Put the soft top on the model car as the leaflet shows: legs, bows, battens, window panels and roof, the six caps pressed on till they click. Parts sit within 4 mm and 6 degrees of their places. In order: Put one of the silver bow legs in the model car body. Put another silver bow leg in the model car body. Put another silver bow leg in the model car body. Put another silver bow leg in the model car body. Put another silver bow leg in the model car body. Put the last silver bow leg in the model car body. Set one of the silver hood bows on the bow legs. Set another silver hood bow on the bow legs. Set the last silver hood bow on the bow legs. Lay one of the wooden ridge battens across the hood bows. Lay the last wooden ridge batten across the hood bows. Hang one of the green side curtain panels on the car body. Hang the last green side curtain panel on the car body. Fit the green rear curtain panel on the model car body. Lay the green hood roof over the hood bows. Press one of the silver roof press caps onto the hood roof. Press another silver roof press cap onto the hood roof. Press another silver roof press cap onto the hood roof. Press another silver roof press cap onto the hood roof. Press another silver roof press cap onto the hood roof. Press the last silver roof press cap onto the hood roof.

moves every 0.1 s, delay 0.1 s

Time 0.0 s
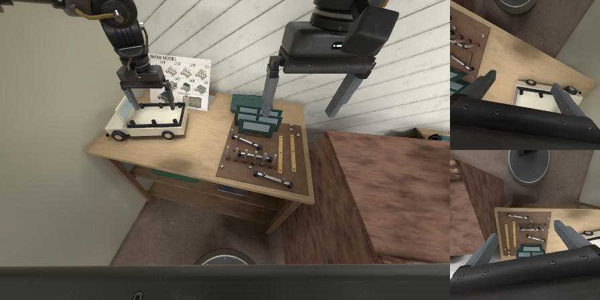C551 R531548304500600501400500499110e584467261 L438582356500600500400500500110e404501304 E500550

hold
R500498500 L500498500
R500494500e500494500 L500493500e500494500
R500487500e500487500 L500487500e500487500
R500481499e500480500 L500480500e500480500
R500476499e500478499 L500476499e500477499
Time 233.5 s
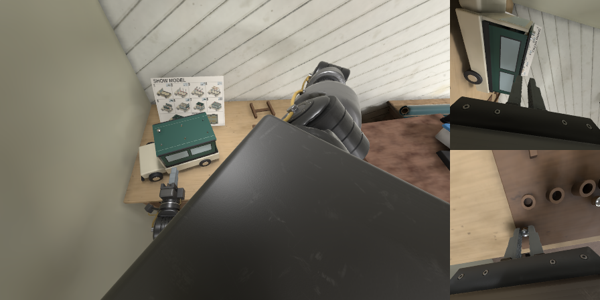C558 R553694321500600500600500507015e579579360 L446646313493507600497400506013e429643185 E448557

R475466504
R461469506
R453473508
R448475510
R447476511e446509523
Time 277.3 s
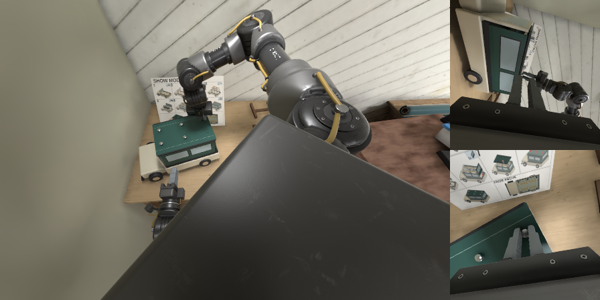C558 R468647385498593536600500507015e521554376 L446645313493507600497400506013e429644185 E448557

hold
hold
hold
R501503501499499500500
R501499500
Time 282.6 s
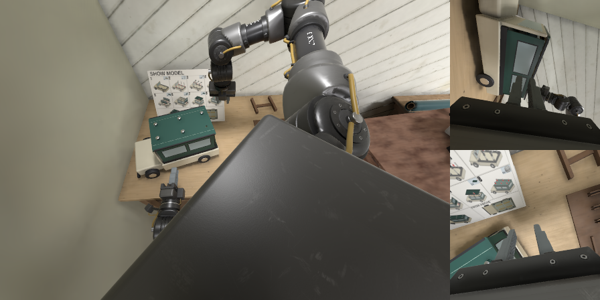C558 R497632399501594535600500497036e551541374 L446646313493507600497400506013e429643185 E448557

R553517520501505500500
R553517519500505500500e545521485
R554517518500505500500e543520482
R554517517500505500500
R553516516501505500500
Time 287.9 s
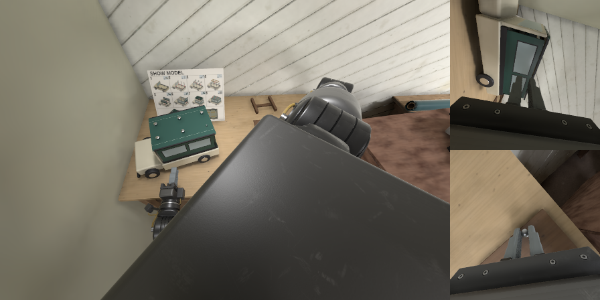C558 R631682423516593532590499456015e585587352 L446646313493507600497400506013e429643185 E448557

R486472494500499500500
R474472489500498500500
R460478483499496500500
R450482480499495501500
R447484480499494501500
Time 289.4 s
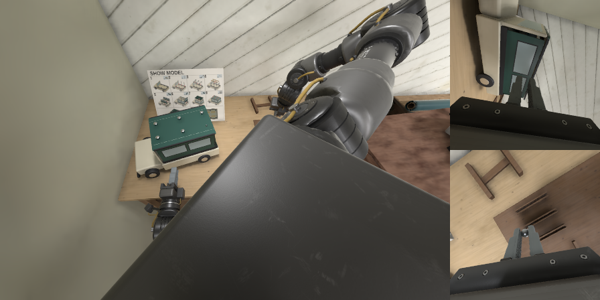C558 R566653398508593535597500477015e596541352 L446645313493507600497400506013e429643185 E448557

R448486481500495500500
R448486480500495500500
R448486481499495500500
R447486481499495500500
R457488484500496499500
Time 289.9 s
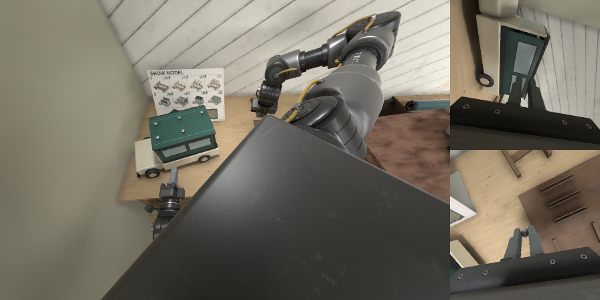C558 R539646389505593536599500486015e590549357 L446645313493507600497400506013e429643185 E448557

R472492490500497499500
R483496493
R487497495500499500500
R487497494500499500500e488507507
R486496495500499500500e487502508
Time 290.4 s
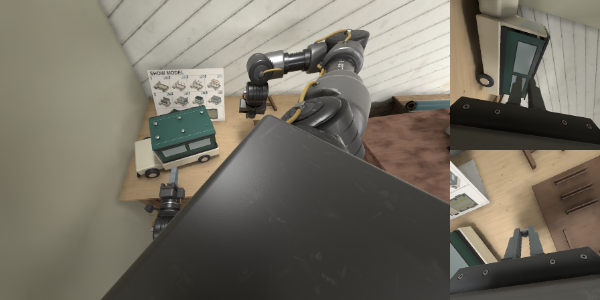C558 R527642384504593536599500490015e581559363 L446645313493507600497400506013e429643185 E448557

R485496494500499500500e485498509
R485496494500498500500e483494509
R483495493e480489512
R480494493500498500500e475486513
R478493492500498500500e471487512
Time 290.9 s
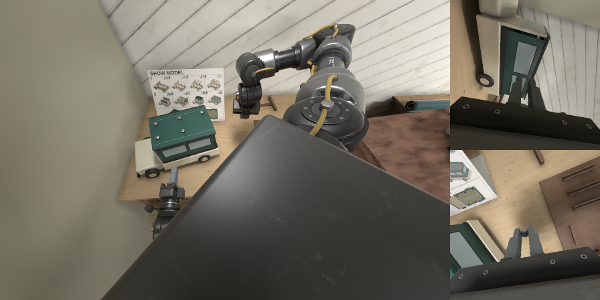C558 R519640381503593536600500492015e573557367 L446645313493507600497400506013e429643185 E448557

R477493492499498500500e472486512
R472491489499497500500e463485513 Le500500500
R461488485500496500500e447478514
R451486482500495500500e433471513
R447485481500495499500e427464508
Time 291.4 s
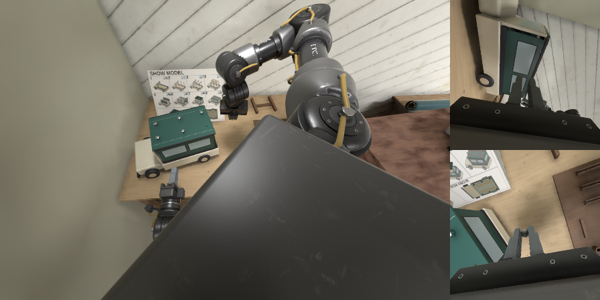C558 R503636375500593536600501498015e555549374 L446645313493507600497400506013e429643185 E448557

R448485480500495499500e426461500
R450486481500495500500e431464493
R457490484500496500500e446476492
R469495488499497500500e464490493
R481500492
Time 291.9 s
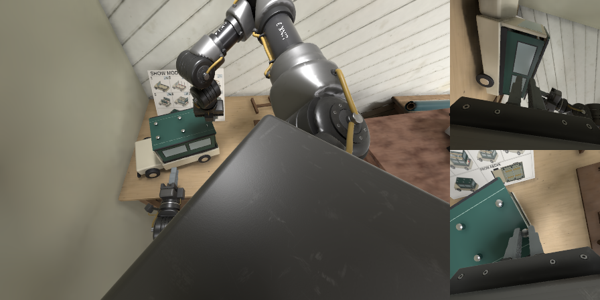C558 R479629367498593537600499506015e521532374 L446646313493507600497400506013e430643185 E448557

R491501497500499501500
hold
hold
hold
R500505498
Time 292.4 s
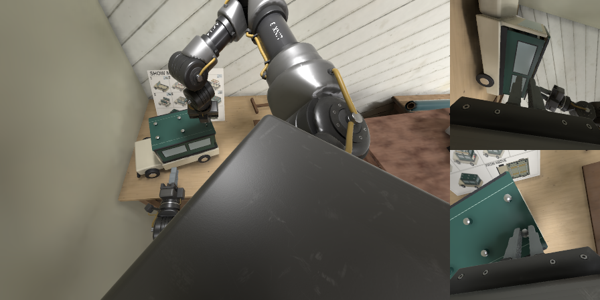C558 R476630365497593536600500507015e515532373 L446645313493507600497400506013e429643185 E448557

R500510498
R500514499
R500514500
R500513500
R501510500
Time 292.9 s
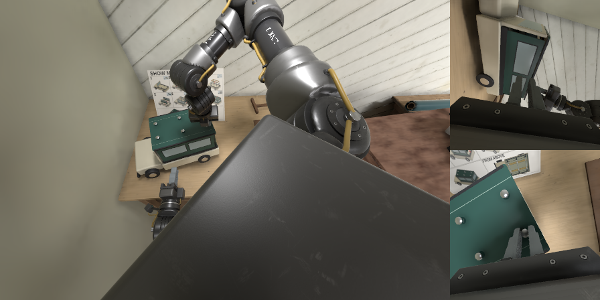C558 R476635365497593536600500507015e513536373 L446645313493507600497400506013e429643185 E448557

R501507499
R501506500499500500500
hold
hold
R501503501
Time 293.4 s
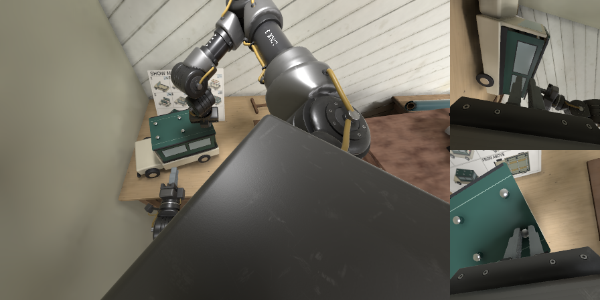C558 R475636365497593537600501507015e513537374 L446645314493506600497400506013e429643185 E448557

R501500501
R500497501
R500495500
hold
hold
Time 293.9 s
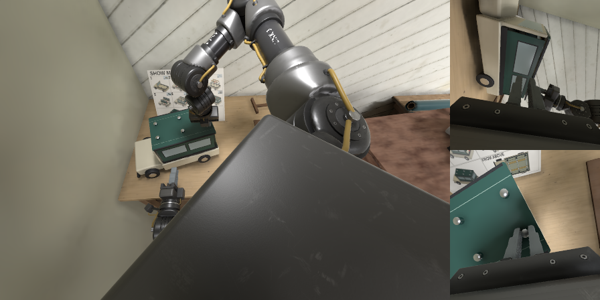C558 R476635365497593536600500507015e514536373 L446645313493507600497400507013e429643185 E448557

hold
hold
hold
R500501500
R500502500500500500510
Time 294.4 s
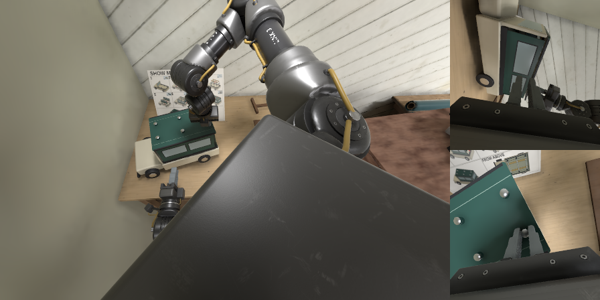C558 R476635365497593536600500507015e514536373 L446645313493507600497400506013e429643185 E448557

hold
hold
hold
R500498500
R500488500
R498476500499500500505
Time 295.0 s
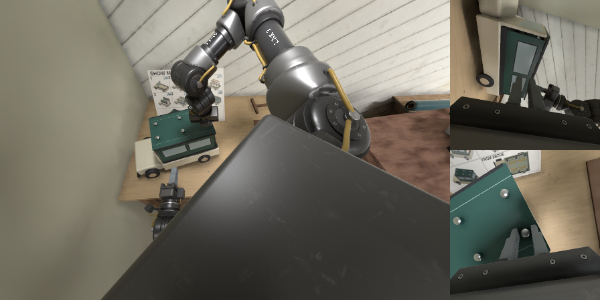C558 R476635365497593536600500507025e514537373 L446645313493507600497400506013e429643185 E448557

R491467499497500500500e507474496
R482465499493500499500e506473495
R469470500488500499500e501480495
R458477501484500499500e492488495
R453483502482500499500
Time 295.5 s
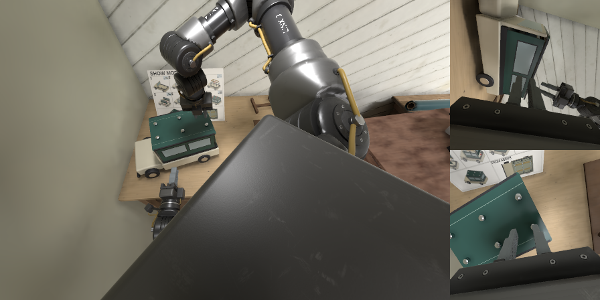C558 R469621365498596527600500507030e516526372 L446645313493506600497400506013e429643185 E448557

R455487502483500499500
R465493501486500499500
R477498500491500500500
R489500500495500500500
R497500500
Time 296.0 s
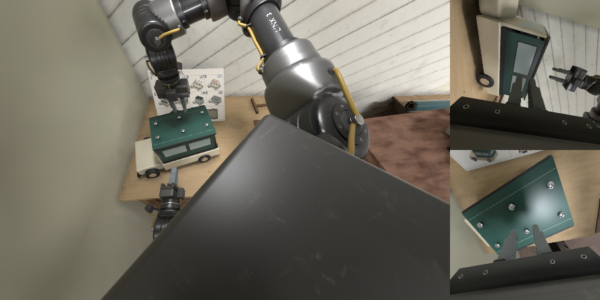C558 R450615365500600501600500507030e507525369 L446646313493507600497400506013e430643185 E448557

hold
hold
hold
hold
hold
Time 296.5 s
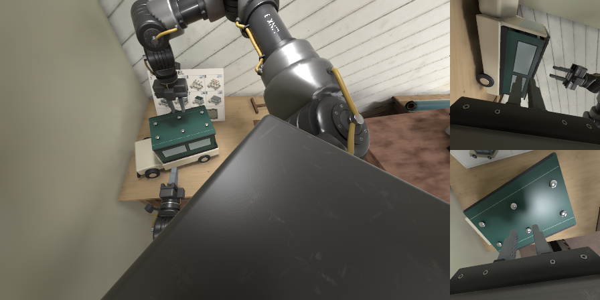C558 R449615365500600500600500507030e506526369 L446645313493507600497400506013e429643185 E448557

R500500500
hold
hold
hold
hold
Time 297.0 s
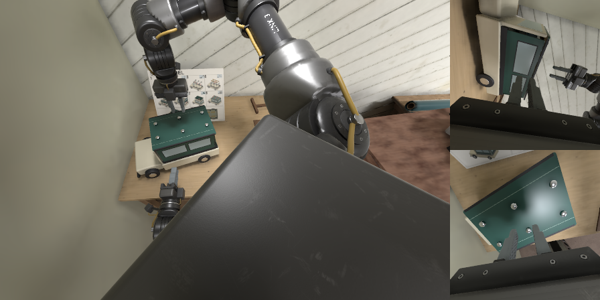C558 R449615365500600500600500507030e506526369 L446645313493507600497400506013e429643185 E448557

done
